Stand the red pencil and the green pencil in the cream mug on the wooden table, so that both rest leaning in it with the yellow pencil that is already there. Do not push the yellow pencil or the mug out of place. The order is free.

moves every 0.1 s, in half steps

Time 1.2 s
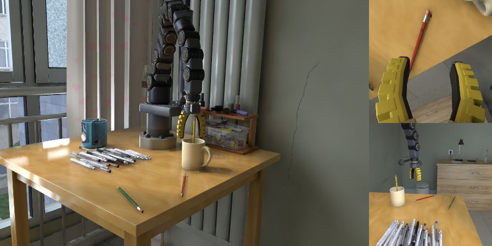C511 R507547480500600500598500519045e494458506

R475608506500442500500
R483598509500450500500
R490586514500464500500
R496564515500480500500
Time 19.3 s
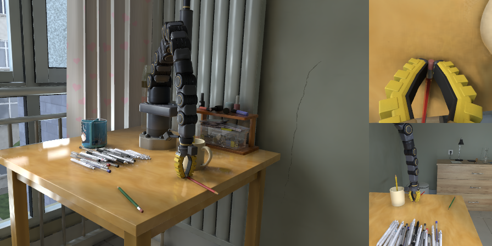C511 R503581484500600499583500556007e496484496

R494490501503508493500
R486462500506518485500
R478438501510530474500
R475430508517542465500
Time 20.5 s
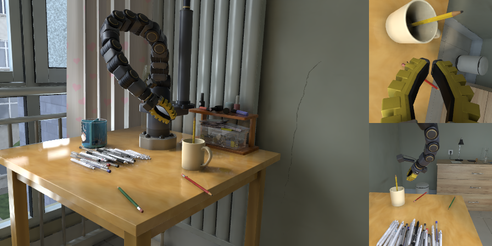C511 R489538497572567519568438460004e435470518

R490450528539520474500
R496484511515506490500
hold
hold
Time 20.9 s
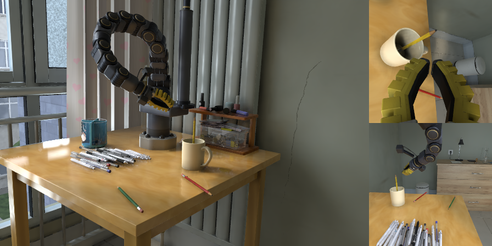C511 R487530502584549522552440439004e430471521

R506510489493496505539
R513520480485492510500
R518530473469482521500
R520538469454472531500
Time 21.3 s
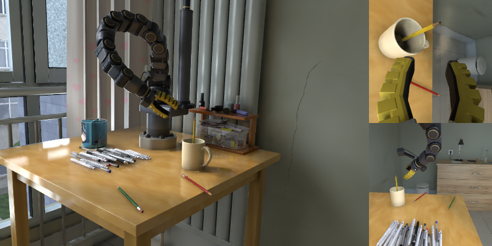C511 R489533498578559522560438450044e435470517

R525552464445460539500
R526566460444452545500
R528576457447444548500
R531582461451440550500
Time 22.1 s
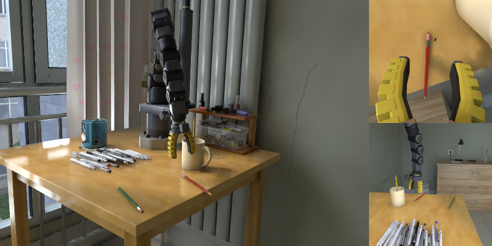C511 R501565484510599503587490548045e486471499

R510556502491476522500
R505538505
R503520504
R500506502500500500500
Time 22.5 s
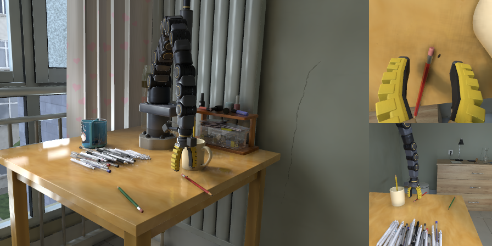C511 R502574485500600500582500557045e496478498

hold
hold
R500500500500500500478
R500504500
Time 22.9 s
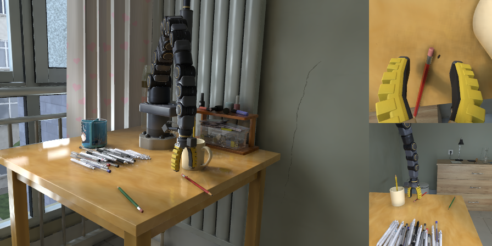C511 R502574485500600500582500557045e496478498

R498508500
R498510500
R498510500
R500510500
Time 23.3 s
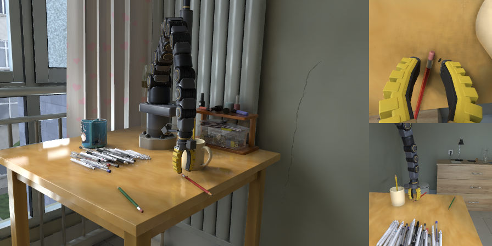C511 R502576485500600500582500557025e496480498

R500510500
R500510500
R500510500
R500510500
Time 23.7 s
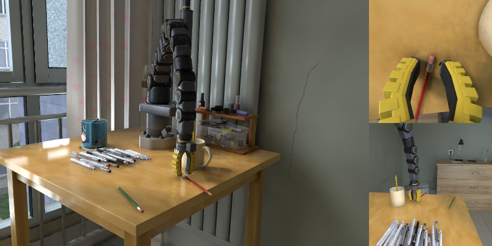C511 R502578485500600500582500557025e496482497

R500510502
R500510502
R500510500
R500508498
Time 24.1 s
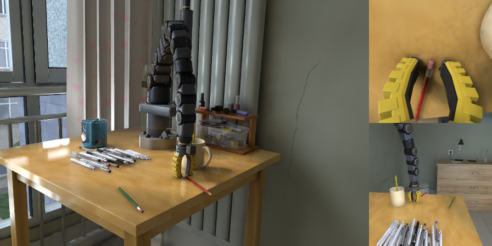C511 R502580485500600500582500557025e496483496

R500500500
hold
hold
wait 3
R502506498
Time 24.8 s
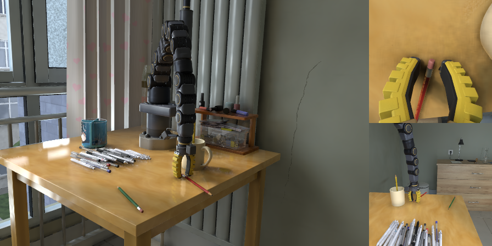C511 R502580485500600500582500557025e496483496

R501510496500500500490
R501512496498500500490
R502512498498500500490
R502512498500500500490
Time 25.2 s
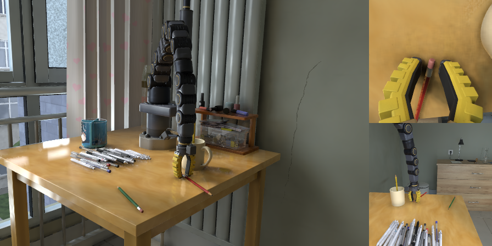C511 R502580485500600500582500557020e497483496

R500512498500500500491
R500512498500500500493
R500512498500500500494
hold
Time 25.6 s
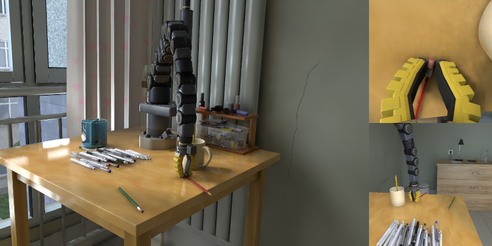C511 R503580485501600501582499557009e496484496

R497512496498500502495
hold
hold
hold
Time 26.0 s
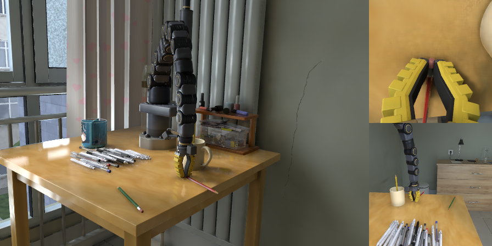C511 R503580485500600500582500557003e497483496

hold
hold
R500500500500500500500
hold
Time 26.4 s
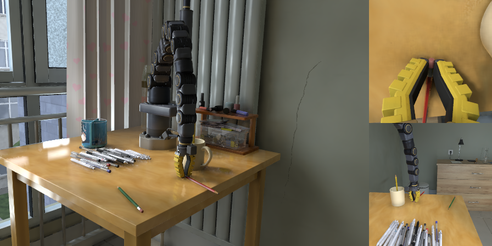C511 R503580485500600500582500557002e497483496

hold
hold
R500500500
hold
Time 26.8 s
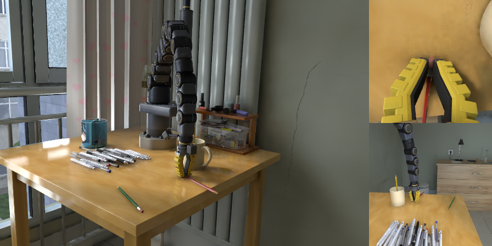C511 R503580484500600500582500557001e497483496

hold
hold
hold
R500500500500500500506
hold
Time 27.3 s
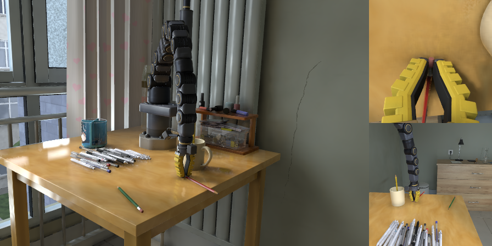C511 R503580484500600500582500557001e497483496

hold
hold
hold
hold
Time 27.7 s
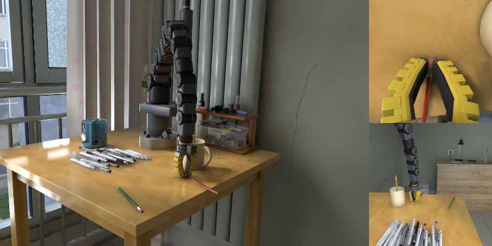C511 R503580484500600500582500557005e497483496

R495480497501506494500
R491458493504516487500
R489440494511530476500
R486428498515542465500
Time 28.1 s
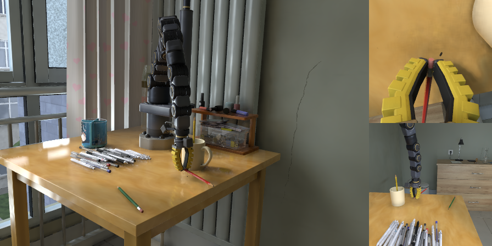C511 R501572484510599503588490547006e487477497

R482418505522550458500
R482416517530554455500
R480412525536556454500
R479412535542554455500
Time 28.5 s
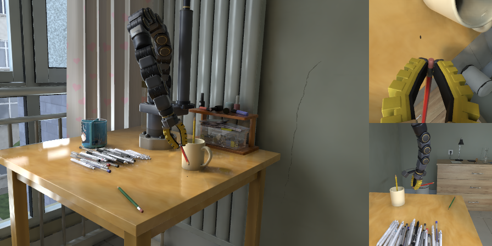C511 R498556486539591510591460511006e460470504

R478414540548550456500
R478420546552544458500
R481422549555540460500
R483426551559538459500
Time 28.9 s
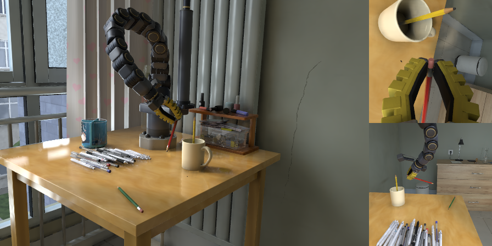C511 R492536496574564520566438457006e439468515

R485432551565532460500
R487440548567526462500
R491448546567522464500e457524521
R496454543566516466500
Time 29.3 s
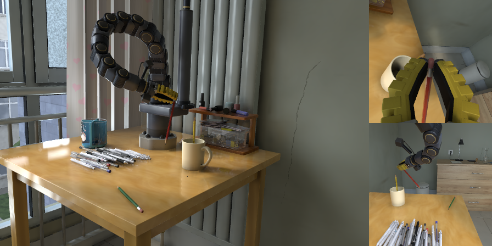C511 R490522507592529525536454419006e427473523

R501464536560510469500
R506476527550506472500
R514484524536502481500
R517488520519500491500
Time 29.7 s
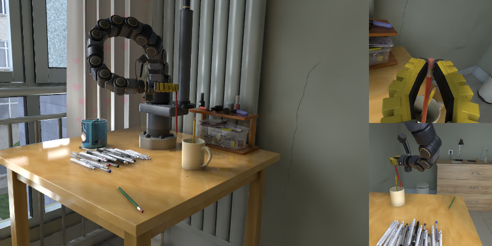C511 R491516514597500525525482405006e423480525

R510494511508500497500
hold
hold
R517504504500500500500
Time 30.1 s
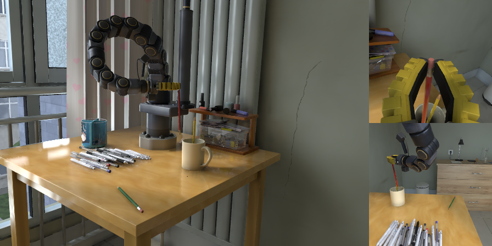C511 R492515515597498525525485404006e423480525

R531508507500502498500
R538512509
R536518509500502500500
R525534504500502500500
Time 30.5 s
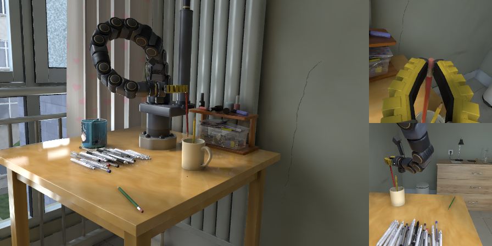C511 R499518516597497524524485404006e425484524

R514548502
R506558499e510542470
R502560498e511540468
R500560498
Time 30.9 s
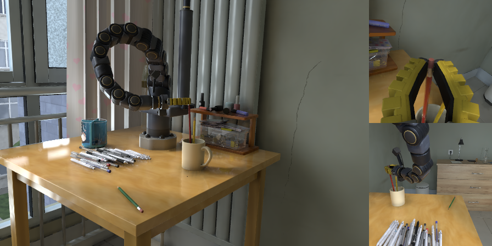C511 R502528517597496524523485404006e427493519

R502556498
R502546500
R500534498
R500526500e510516482
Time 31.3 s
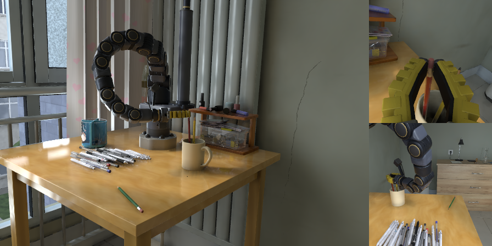C511 R502540516597496524523485404006e429501515

R500520500e507512481
R500510500
R500504500500500500514
hold
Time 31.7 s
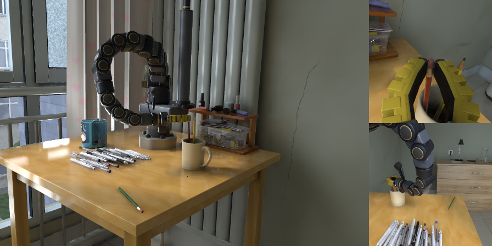C511 R502543516597497524523485404016e431503513

hold
hold
hold
hold
R498498502
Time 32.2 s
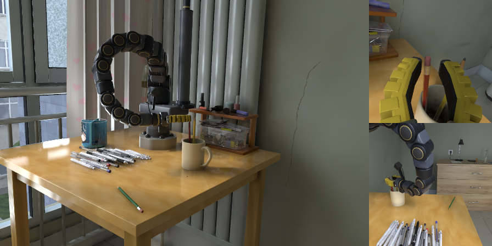C511 R502543516597496524523485404022e431503513

hold
R500500502
hold
R500500500
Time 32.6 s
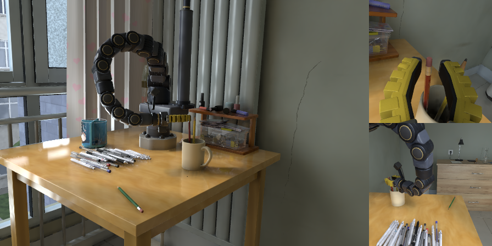C511 R502543517597496524523485404022e430503513

R496500499
R481500495
R466500491502500502500
R459500482508502515500
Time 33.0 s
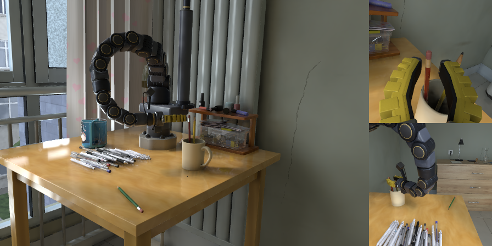C511 R497543515597498524523487404022e428502513

R455502470517502532500
R456504452528504550500
R455508432534510568500
R456514409537516575500
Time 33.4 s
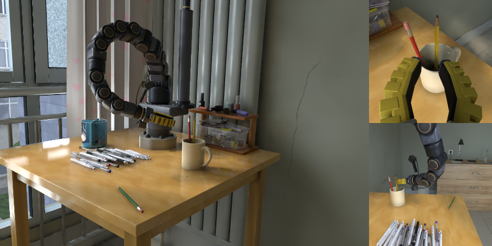C511 R487544503592533522517516403022e428486510

R456520395538524577500
R459522387533530574500
R462524382529534571533
R466530382524538567500
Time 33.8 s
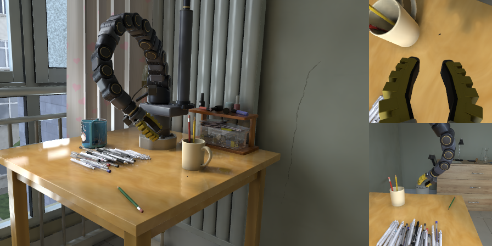C511 R479548482571568517486538408027e443473499

R468536383518540566500
R471540385514544565500
R473546389510548565500
R474554391504554566500
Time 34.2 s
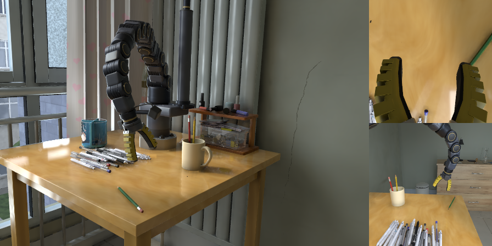C511 R472557454529595507436525428057e458476488

R479562398498556565500
R484566418493542548500e547580461
R487566441494524529500e530582467
R487560466498512514500
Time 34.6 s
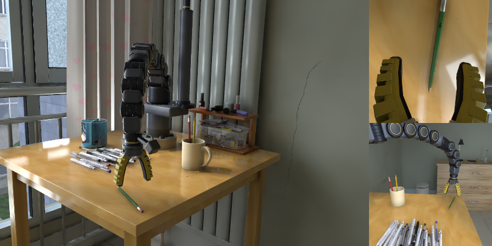C511 R469570437501600500415501448057e468493479

R492546485
R495526495
hold
hold
hold
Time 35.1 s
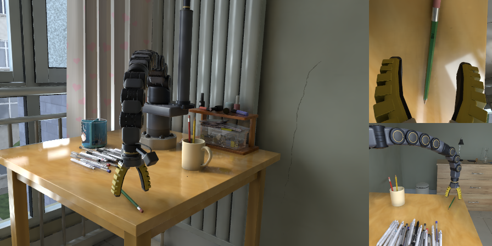C511 R469574436500600500415500448057e468500478

hold
R500502500500500500464
R500504500
R500508500
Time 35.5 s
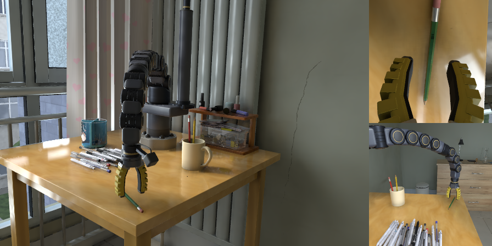C511 R469575436500600500415500448027e468500478

R498510500
R498510500
R500510500
R500512500500498500500
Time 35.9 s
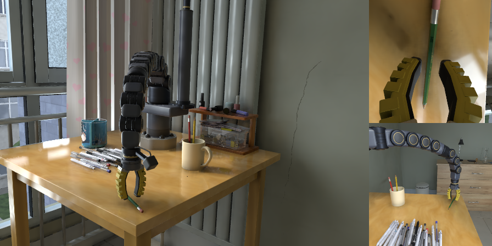C511 R468577436500600500415500448022e468502478

R500512502
R500510502
R500510500
R500512500
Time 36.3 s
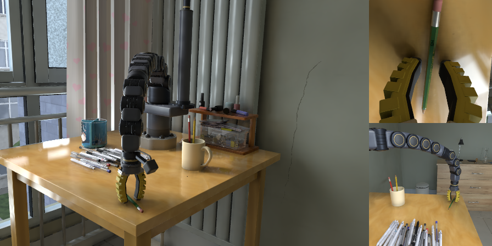C511 R468579436500600500415500447022e468504478

R500512500
R500510500
R500500500
hold
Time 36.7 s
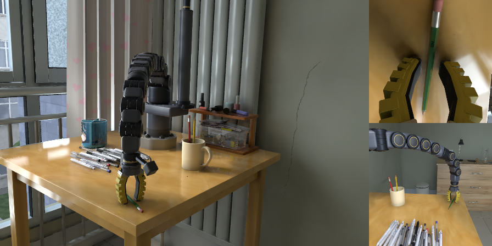C511 R468580436500600500415500447022e468505478

hold
hold
hold
hold
R500502500500500500490
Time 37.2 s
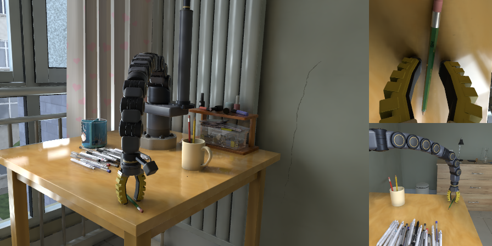C511 R468580436500600500415500447022e468505478

R500506500500500500490
R502506500500500500484
hold
hold
